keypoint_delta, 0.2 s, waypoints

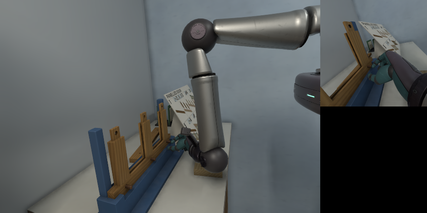R 21 301 659, -72 44 54, 42 -34 84, 11, tips 15 28 125, 15 64 124, 7 44 73, -10 41 66, -22 39 60. Base. Camera 377, -2 21 98, 100 9 0

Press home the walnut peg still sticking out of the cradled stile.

R498500502496501493499498501t500500500i500501501m499499501r500500500l500500500
